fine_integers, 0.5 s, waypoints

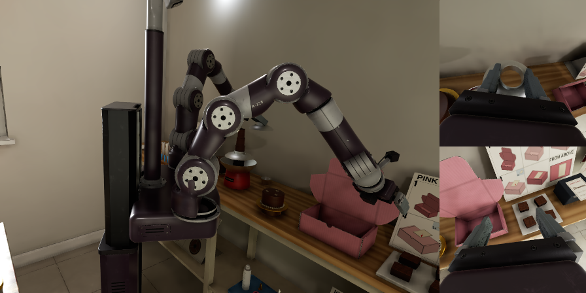R 615 -232 244, 76 26 -60, 33 -94 0, 94. L 470 441 377, 84 15 -52, 18 -98 1, 51. Base. Camera -36 -832 543, 22 95 -23, 98 -21 7
61469,-23247,24439,-26422,-4485,-13297,9400,47043,44072,37728,-26588,-2492,-15022,5061,0,0,0

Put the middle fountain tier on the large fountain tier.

61485,-23259,24439,-26430,-4481,-13301,9400,39314,51114,38386,-25505,-4651,-14421,4071,4,-11,-1
